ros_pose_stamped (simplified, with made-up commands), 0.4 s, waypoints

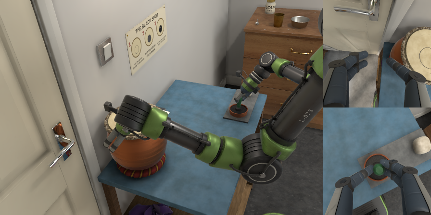R 403 -361 836, 40 -21 -89, -37 -93 5, 12, tips 0 -14 143, 12 14 146, -12 17 146. L 650 288 1052, 57 1 -82, 2 -100 0, 40, tips 0 29 145, 12 -28 147, -12 -28 147. Base. Camera 165 861 1684, 39 -72 -58, -90 -42 -8
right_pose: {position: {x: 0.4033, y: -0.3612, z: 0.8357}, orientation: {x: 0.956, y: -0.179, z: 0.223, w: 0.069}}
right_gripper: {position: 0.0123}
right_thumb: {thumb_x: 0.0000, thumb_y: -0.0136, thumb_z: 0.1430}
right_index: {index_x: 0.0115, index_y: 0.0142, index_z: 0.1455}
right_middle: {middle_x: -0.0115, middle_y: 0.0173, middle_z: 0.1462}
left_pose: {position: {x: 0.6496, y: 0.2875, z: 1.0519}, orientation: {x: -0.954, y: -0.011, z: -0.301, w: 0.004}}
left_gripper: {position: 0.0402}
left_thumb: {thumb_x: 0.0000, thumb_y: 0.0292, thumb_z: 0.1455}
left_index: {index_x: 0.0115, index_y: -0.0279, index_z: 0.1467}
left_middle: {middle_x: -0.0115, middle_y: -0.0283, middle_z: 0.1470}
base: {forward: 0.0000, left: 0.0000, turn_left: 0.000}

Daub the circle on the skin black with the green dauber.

right_pose: {position: {x: 0.4234, y: -0.3318, z: 0.8891}, orientation: {x: 0.956, y: -0.181, z: 0.222, w: 0.068}}
right_gripper: {position: 0.0000}
right_thumb: {thumb_x: 0.0000, thumb_y: 0.0174, thumb_z: 0.1250}
right_index: {index_x: 0.0115, index_y: -0.0140, index_z: 0.1305}
right_middle: {middle_x: -0.0115, middle_y: -0.0167, middle_z: 0.1282}
left_pose: {position: {x: 0.6500, y: 0.2871, z: 1.0517}, orientation: {x: -0.954, y: -0.011, z: -0.300, w: 0.004}}
left_gripper: {position: 0.0400}
left_thumb: {thumb_x: 0.0000, thumb_y: 0.0295, thumb_z: 0.1460}
left_index: {index_x: 0.0115, index_y: -0.0283, index_z: 0.1468}
left_middle: {middle_x: -0.0115, middle_y: -0.0284, middle_z: 0.1469}
base: {forward: 0.0003, left: 0.0000, turn_left: 0.000}
